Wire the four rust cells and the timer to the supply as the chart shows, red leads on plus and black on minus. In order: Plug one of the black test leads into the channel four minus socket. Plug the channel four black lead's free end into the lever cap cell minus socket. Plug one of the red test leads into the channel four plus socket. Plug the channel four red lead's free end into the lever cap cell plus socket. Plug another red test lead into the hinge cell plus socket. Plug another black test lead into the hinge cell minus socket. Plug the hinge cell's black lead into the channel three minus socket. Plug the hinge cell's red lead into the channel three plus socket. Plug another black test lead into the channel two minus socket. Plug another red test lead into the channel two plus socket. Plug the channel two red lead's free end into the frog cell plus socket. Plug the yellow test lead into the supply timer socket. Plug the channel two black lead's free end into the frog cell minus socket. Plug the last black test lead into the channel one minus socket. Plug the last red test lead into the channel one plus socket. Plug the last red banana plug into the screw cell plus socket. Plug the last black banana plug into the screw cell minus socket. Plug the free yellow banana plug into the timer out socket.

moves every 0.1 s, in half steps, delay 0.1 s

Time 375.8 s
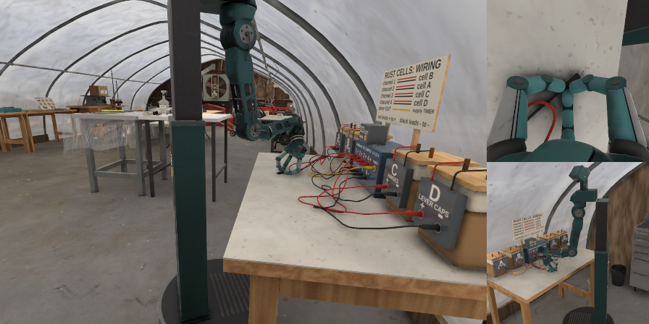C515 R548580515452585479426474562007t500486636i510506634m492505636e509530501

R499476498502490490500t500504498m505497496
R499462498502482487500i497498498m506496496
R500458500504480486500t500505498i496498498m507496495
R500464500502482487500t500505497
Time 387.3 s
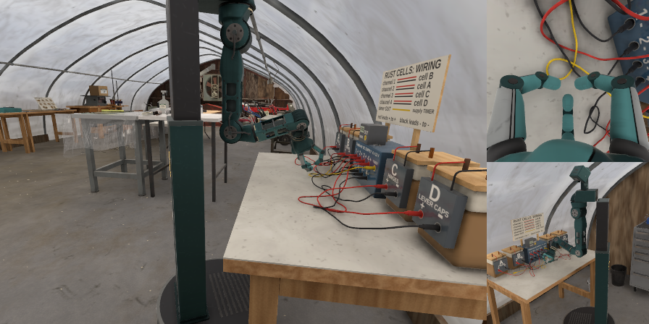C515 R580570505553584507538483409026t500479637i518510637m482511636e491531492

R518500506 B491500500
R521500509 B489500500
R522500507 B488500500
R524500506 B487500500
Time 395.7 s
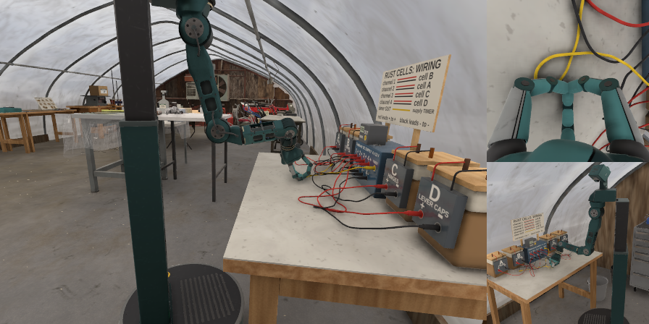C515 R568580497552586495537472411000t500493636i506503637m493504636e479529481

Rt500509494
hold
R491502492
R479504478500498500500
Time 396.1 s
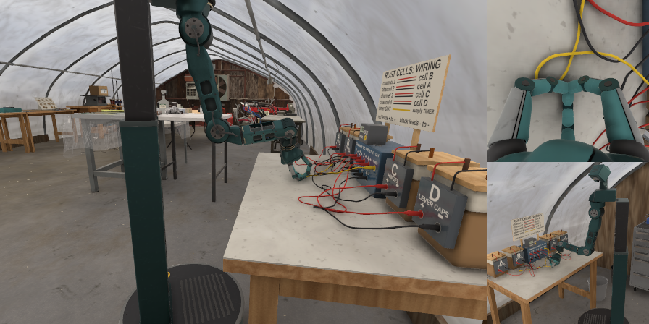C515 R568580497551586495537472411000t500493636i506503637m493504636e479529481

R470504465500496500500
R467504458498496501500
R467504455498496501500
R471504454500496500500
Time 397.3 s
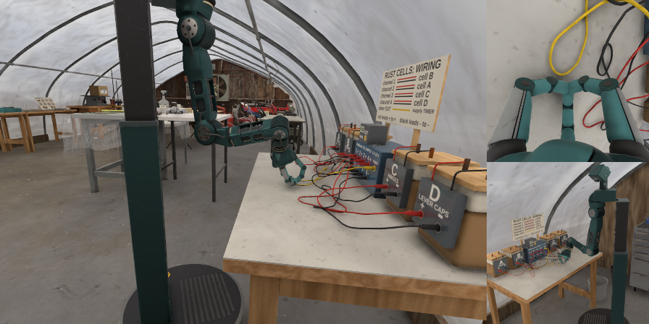C515 R556576474552586499544473415000t500493637i506503637m493504636e470530477

R531464571500496500500
R536480582502496499500
R540492584503496497500t500505497i492495495m506497496
R543498581503494497500t500502498i496498497m502499498
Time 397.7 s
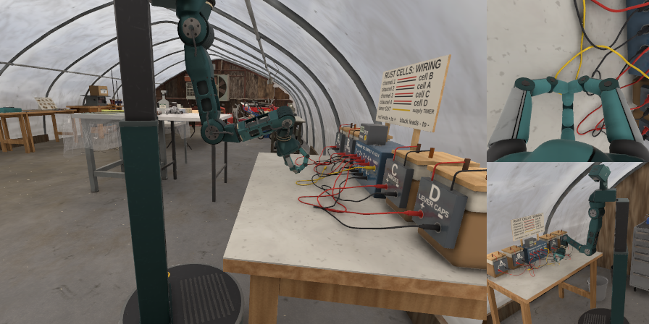C515 R563569490552585501546473416000t500493637i506503637m493504636e476530479

R541504570
R537506553502496499500t500502498
R526506533
R513504515t500502498
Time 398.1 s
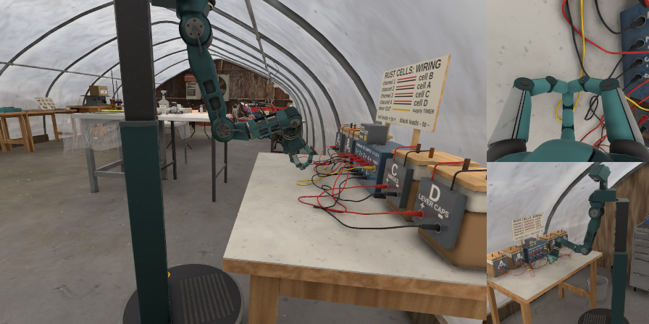C515 R571570504553585503549473417000t500492637i506504638m493504636e484528482

R504502505i496498497
hold
Ri497498497
hold
hold
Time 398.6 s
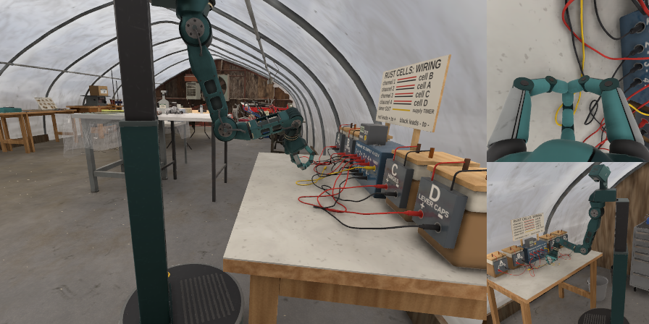C515 R572570505553585504549473417000t500492636i506504638m493504636e485527482

R495502478503494500500
R488502455506488500500
R483504441508484501500t500502498
R484506435508484503500
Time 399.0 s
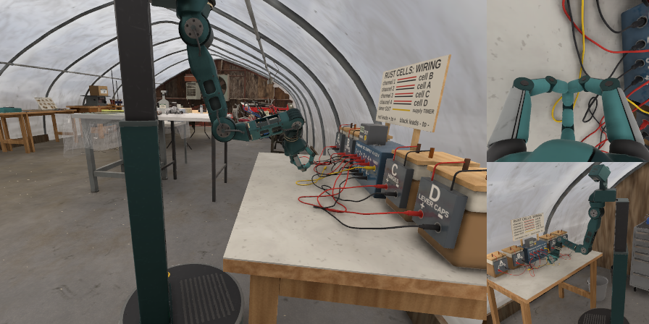C515 R570570499552585509554476419000t500492636i506504637m493504636e485527481

R488516437508482503500
R497526444507482502500
R507532462506486500500
R513532478504490502500t500501499
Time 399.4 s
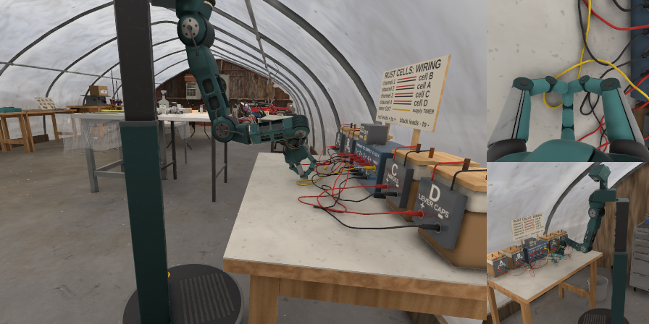C515 R569575486549584522565482426000t500492636i506504637m493504636e486527475

R508526491
R502518499
R486510514
R469504529500502500500t500505497i492495494m506497496
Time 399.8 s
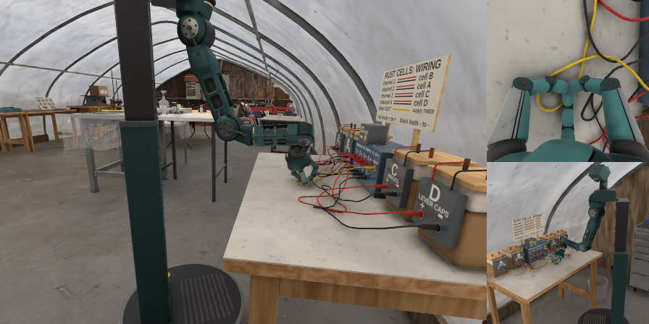C515 R570579484548584524567483428000t500492636i506504637m493504636e490525473

R459504538500504500500t500508495i488493491m510494493
R457504539t500509494i487493490m510494492
R454504539500502500500
R454504539501504502500m510494492
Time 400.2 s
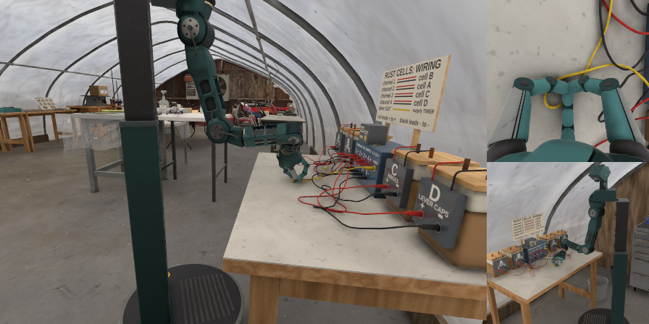C515 R562580492549584523566482427000t500493636i506503637m493504636e481528476

R454504539
R456504540501504502500i487493490
R460504537t500509494
R465504530t500509495i487492491
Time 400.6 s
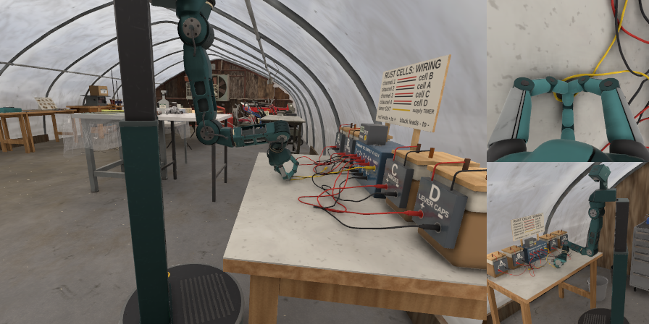C515 R553580500549584522564482425000t500493636i506503637m493504636e471530479

R477504519
hold
Ri487492490
R496504501
R497500503501502502500
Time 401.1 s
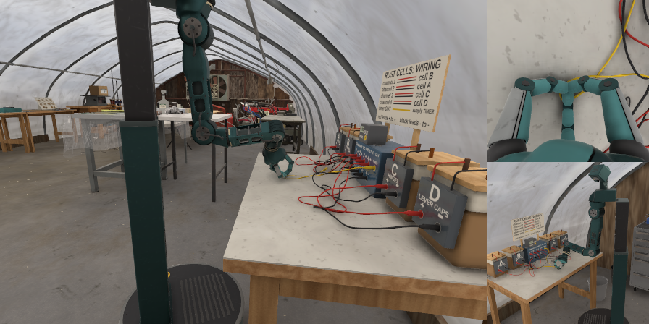C515 R550580503549584522564482425000t500493637i505503637m493504636e467531480

R501478504500506500500
R511456507500508500500
R542460512502510499500t500509494
R572476520502512499500
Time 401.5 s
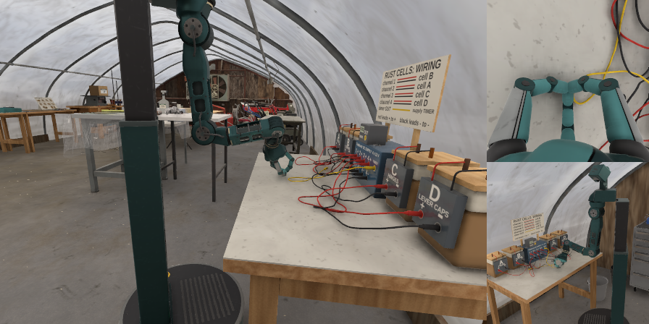C515 R550575503550585520561482423000t500493637i505503637m493504636e467531480

R586490527501514502500
R589498527501514502500i488493490
R585508522500512500500
R578518518499512498500t500507495i490494492m509495493
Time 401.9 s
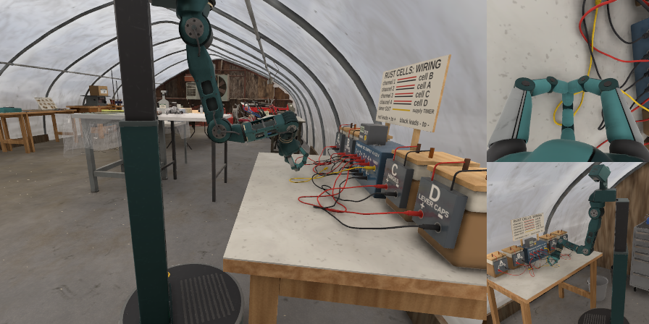C515 R568572509551585515553483417000t500493637i505503637m493504636e482528481

R559528508499510498500t500502498i496497497m503498498
R537534500502508499500i497498497m502499498
R519528497t500502498
R502518499t500502498
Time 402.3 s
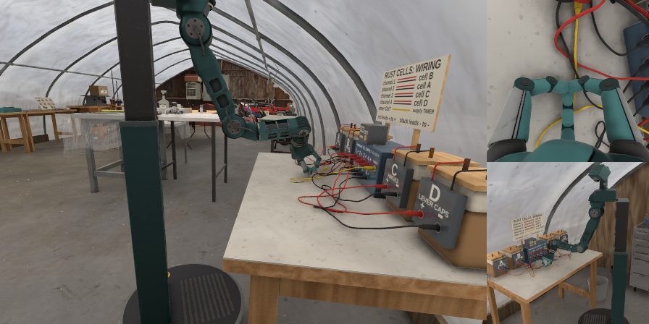C515 R581578511552585511547483413000t500492637i506504638m493504637e494524483

R484508509
R466504519
R457504524
R454504523
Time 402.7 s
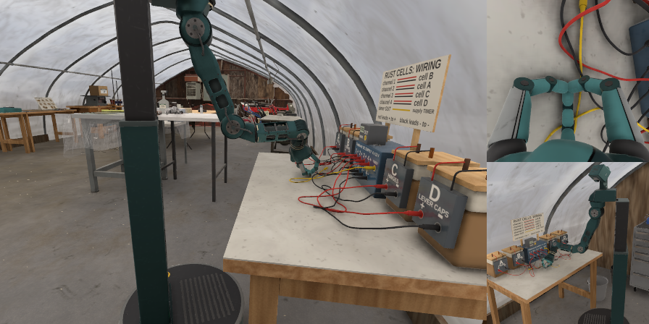C515 R579580512553584511546483413000t500492637i506504638m493504636e491525484

R453504522
R453504522t500502498i497498497
R453504519
R452504517
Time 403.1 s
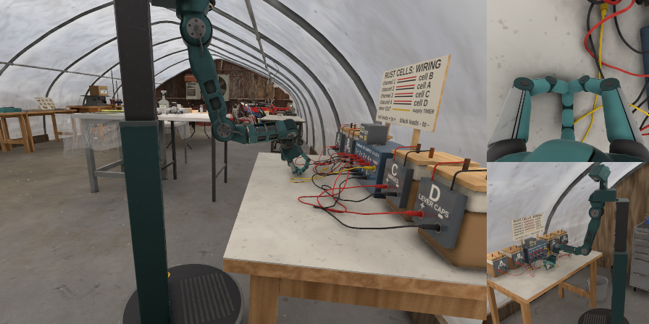C515 R570580517553584511546483413000t500492636i506504637m493504636e482528484

R452504517
R450504519
R450504519
R450504516
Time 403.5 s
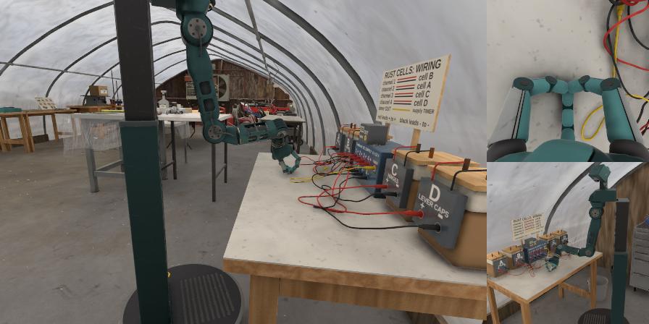C515 R560580521553584511546483413000t500492636i507504637m493504636e473530483

R454504513
R461504512t500501499
R475504508
hold
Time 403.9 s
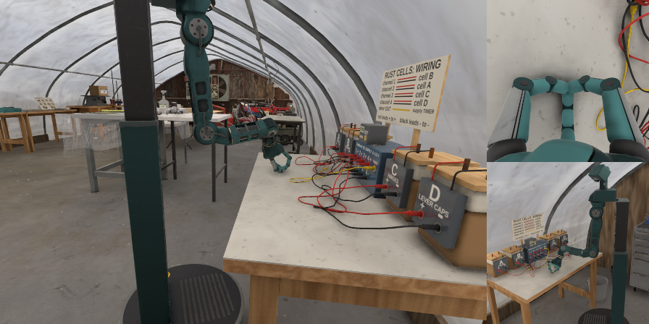C515 R550580524553584511546482413000t500492636i507504637m493504636e465531482

Rt500502499
hold
R497500500
R500484497500496500500
R507466489500490500500
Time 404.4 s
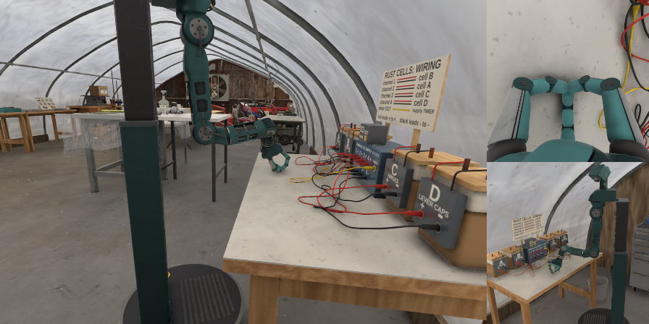C515 R549580524553584511546483413000t500492636i507504637m493504636e465531482

R525466471500486500500
R541480449500484500500
R549492440500482500500
R550496439500482500500
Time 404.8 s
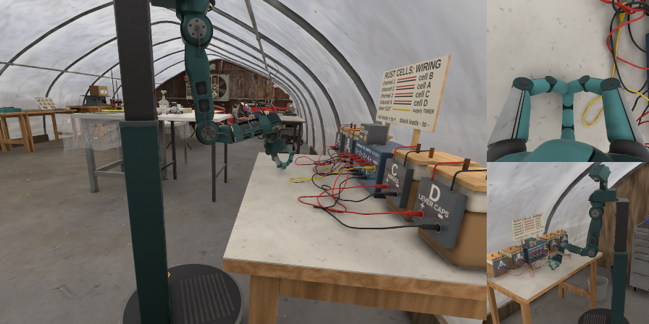C515 R554573518551584516554483418000t500492636i506504637m493504636e470530482

R550498439498482501500
R549500440498482501500
R547508441498484501500
R542518448498484501500
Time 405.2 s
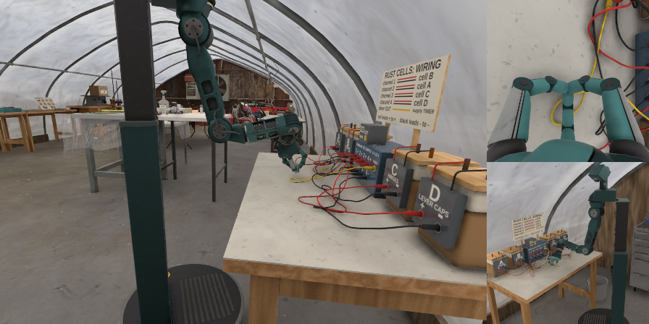C515 R565573505548584524566483427000t500492636i506504637m493504636e483528480

R533524461500486500500
R522524476499492498500
R511522488
R499516496
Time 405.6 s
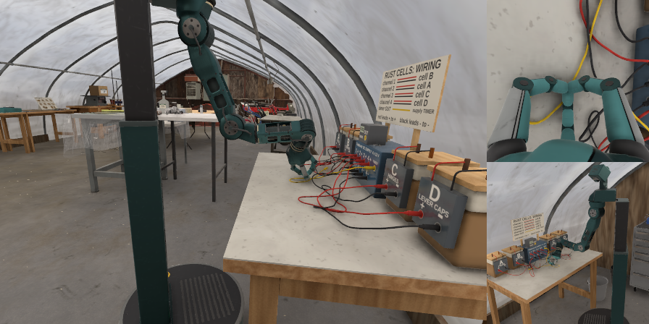C515 R573578496546584529573483434000t500492636i506504637m493504636e493524476

R481508490500502500500
R466504482500506500500t500505497i492495494m505497496
R456504477498508501500t500508495i488493491m509495493
R452504475500508503500t500509494i487492490m510494492
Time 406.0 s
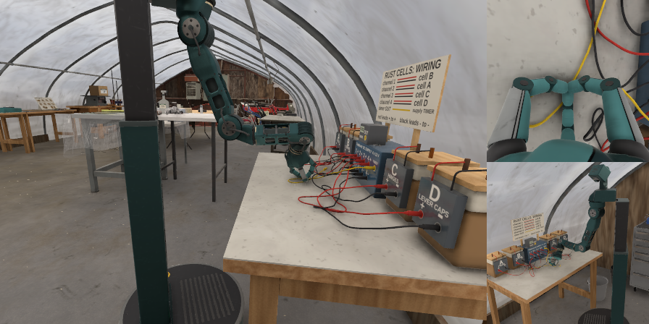C515 R570580494547584528572482433000t500492636i506504637m493504636e490526476

R451504473501508502500t500508495
R452504475500510500500t500508495
R452504475500510500500
R452504475501508502500
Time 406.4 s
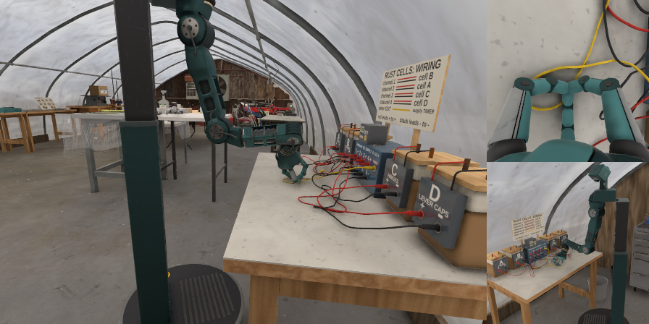C515 R561580489548584525568482429000t500493636i506503637m493504636e480529476

R452504475500508503500t500509494i486492490
R452504475498508501500
R456504477500508500500
R462504480501508502500t500509494
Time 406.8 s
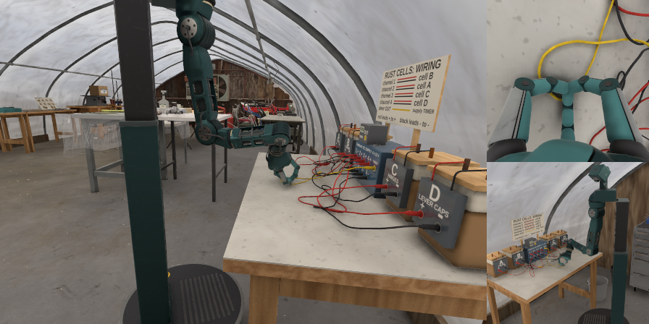C515 R550580483549584521563482425000t500493636i506503637m493504636e470530477

R477504488
R490504495
hold
hold
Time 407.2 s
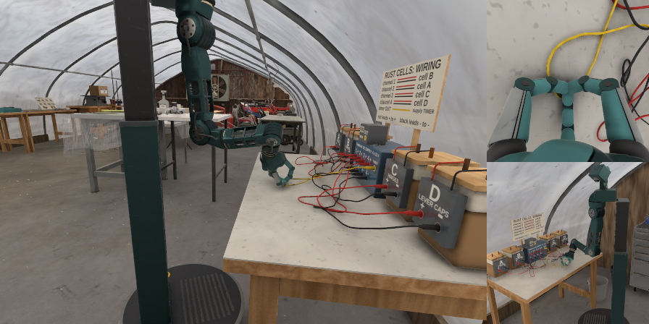C515 R546580480550584520561482423000t500493636i506503637m493504636e466531478

R498486501499502496500
R503470503498502491500
R524468516499498493500
R545476528502492499500
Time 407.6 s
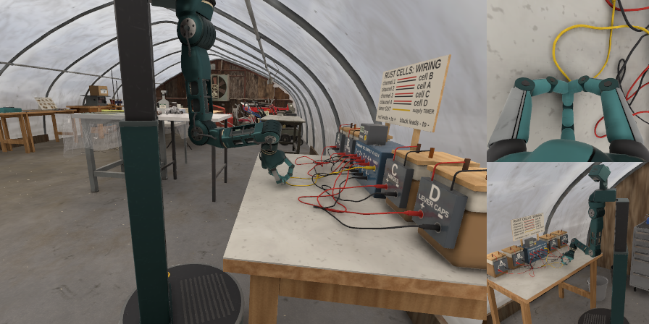C515 R546577480552583519560481422000t500493636i506503637m493504636e465531479

R555488534501488502500
R555498534501486504500t500507495i490494492m509495493
R547500528501488504500t500502498i496497497m503498498
R535500523500490503500i496498497m502499498
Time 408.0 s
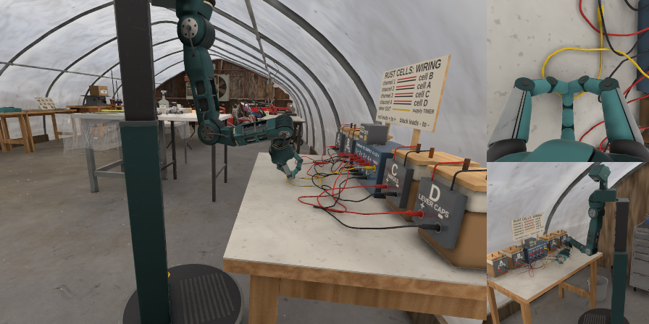C515 R557573487550583523566481427000t500493636i506503637m493504636e476530477

R519500513501494502500t500502498i497498497
R510500505t500502498
R503500500500498500500
hold
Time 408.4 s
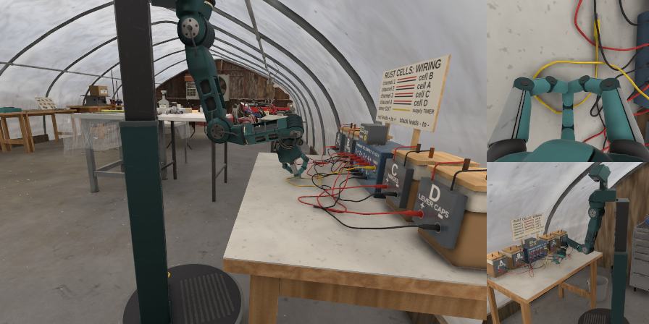C515 R562574490548584526570482430000t500492637i506504637m493504636e482528476

hold
R507506484500506500500
R517512467500510500500
R520516459500510500500
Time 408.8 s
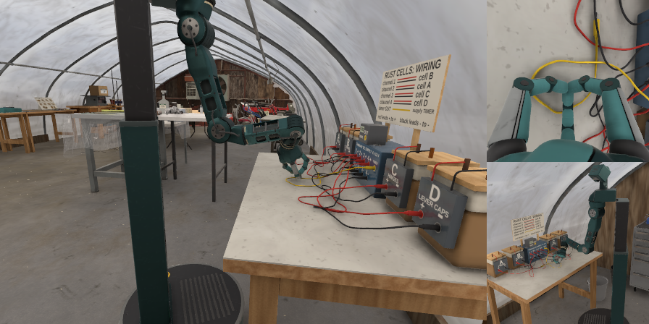C515 R563574489548584526569482430000t500492636i506504637m493504636e483528476

R525516458500512500500i497498497
R533514471501512502500t500502498
R544510486500512503500
R543506498498512501500t500503498i494496496m504498497
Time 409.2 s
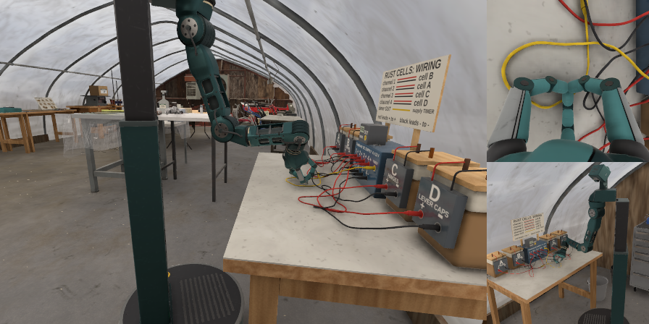C515 R569577481550584522563483424000t500492636i506504637m493504636e488526473

R535504504499508498500t500506496i490494493m508495494
R520506504500504500500t500509494i487492490m510494492
R504510502500502500500
R483508501
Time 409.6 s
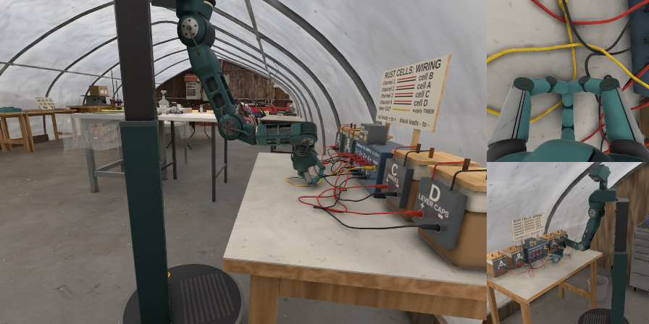C515 R576579481550585519558483420000t500493636i506503637m493504636e493524472

R463504503t500508495
R451504505
R450504506t500509495i487492491m510494493
R449504504
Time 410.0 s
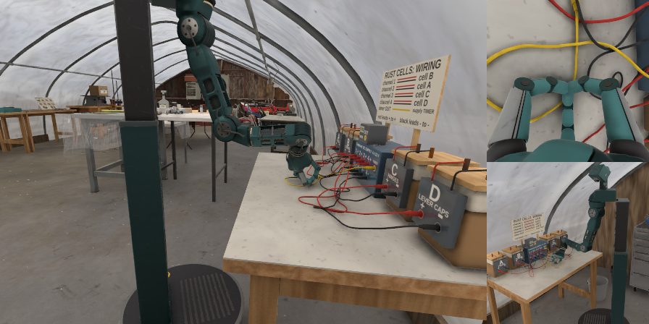C515 R570580481551584518558482420000t500493636i506503637m493504636e487526473

R449504504m510494492
R449504504t500509494
R447504506
R450504503
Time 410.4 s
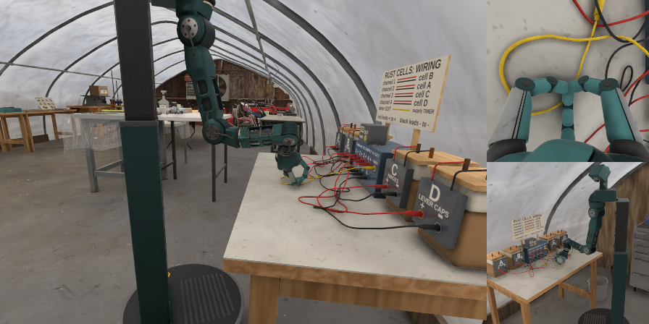C515 R560579482551584518558482420000t500493637i505503638m493504637e477529476

R457504502
R474504504
R488504502
hold
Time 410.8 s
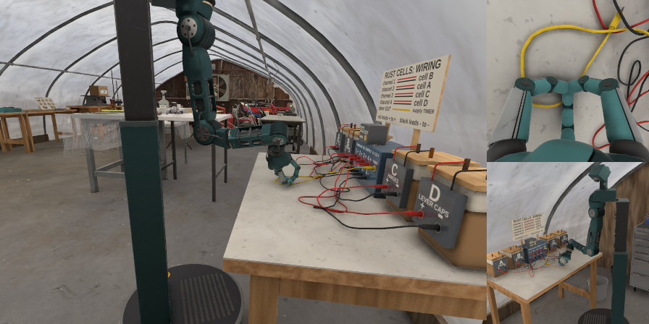C515 R552579483551584518558482420000t500493637i505503638m493504637e470530478

hold
R483504501
R473504502501498502500
R469504503501496502500
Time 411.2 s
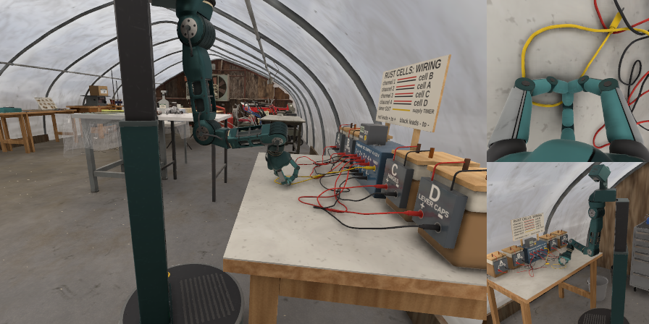C515 R551580483551584518558482420000t500493637i505503638m493504637e468531478

R469504503
R469504503500498500500
R471504503500496500500
R480504501
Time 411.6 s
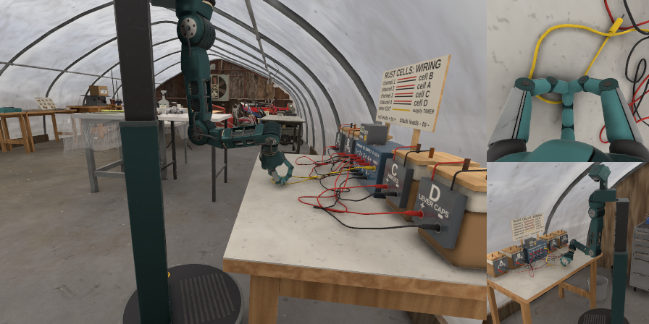C515 R545580483551584519560482422000t500493637i505503638m493504637e464531479

R490504501501500502500
hold
hold
R479504503501498502500
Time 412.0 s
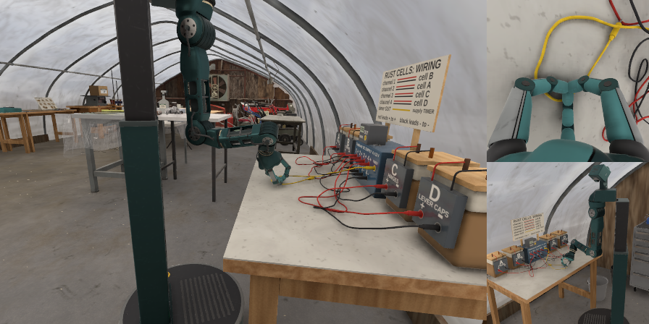C515 R543580484550584520561482422000t500493637i505503638m493504637e462531480

R461504504500496500500
R453504506502496499500
R451504507502496499500
R450504506502496499500
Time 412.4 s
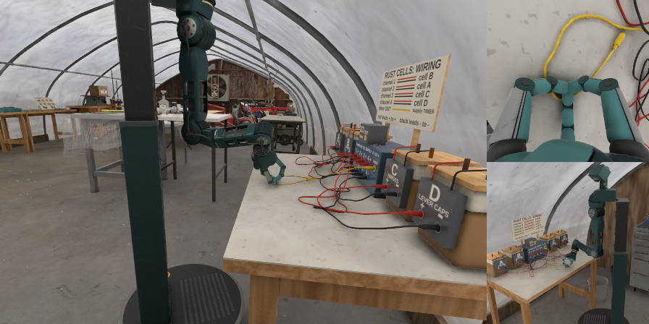C515 R537580484550584521562482424000t500493637i505503638m493504637e457531482

R453504506502496499500
R456504506501496502500
R460504505501496502500
R476504502
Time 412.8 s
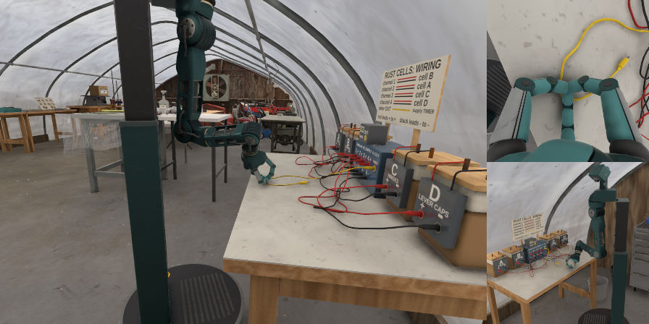C515 R527579485551583523564481426000t500493637i505503638m493504637e449530486

hold
R496504501
hold
R496502501500500500500
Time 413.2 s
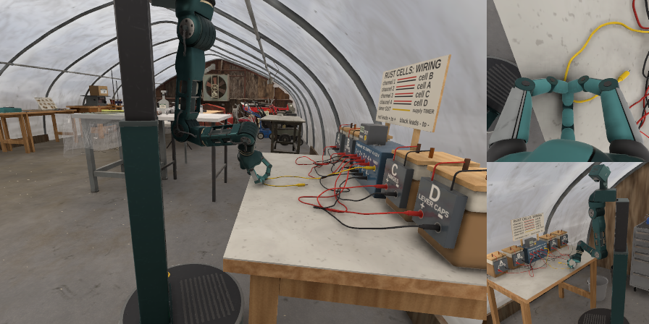C515 R524579486551583524565481426000t500493637i505503638m493504637e447530487

R496484501498506494500t500503496i493496493m505497494
R501466502495510491500t500493499i504502497m496502498
R520462499495510491500t500487500i512507499m490506500
R536466496493506495500t500487501i512507500m489506501
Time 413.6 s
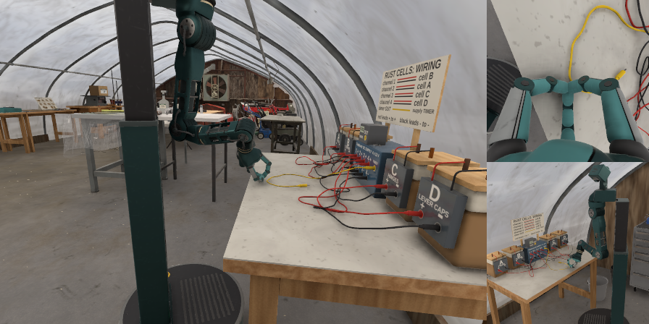C515 R525576485554582520561477424000t500492636i506503637m493504635e444529488

R550478494493504498500
R557490493496502501500t500497500
R552494493496502501500
R542494493496500501500
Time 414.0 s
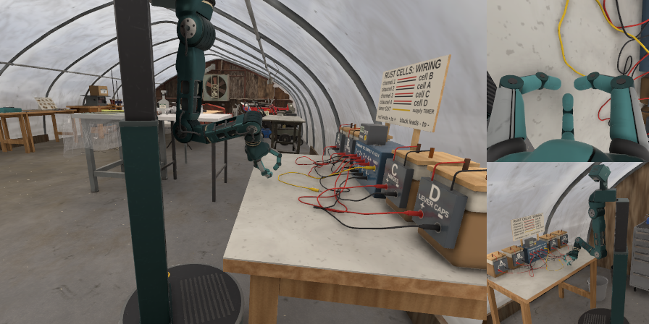C515 R535571484556581514558473423024t500479637i517510637m482510636e451530484

R526496496496500501500
R512498498
hold
hold
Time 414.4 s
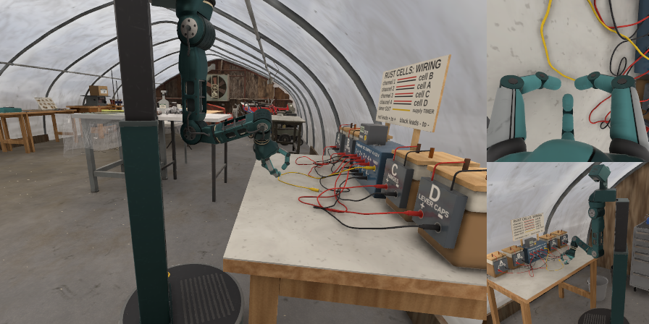C515 R541570483556582511558471424025t500479636i518510637m482510637e457531481

R513498491500512500500
R528494484501526502500
R537492476500540503500
R540492473500552503500
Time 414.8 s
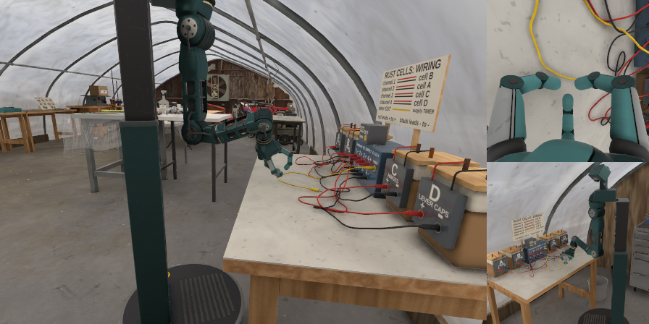C515 R544569481556583506551472419025t500479636i518510637m482510637e458531481

R542494472500560503500
R542494472501562502500
R539496472501558502500
R538498473501550502500
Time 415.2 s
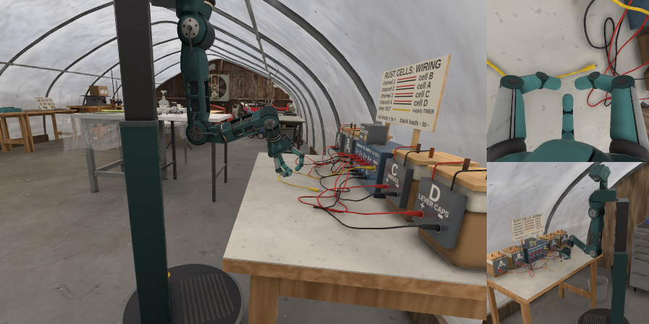C515 R553568474551584482512472405025t500479636i518510637m482510637e463531480

R533510477501536502500
R525518484501522502500
R513516491500510500500
R503508497
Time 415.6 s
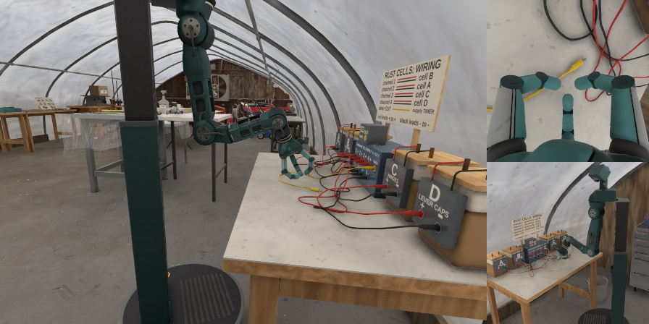C515 R560570469543585470485473405025t500479636i518510637m482510637e469531479

hold
hold
hold
hold
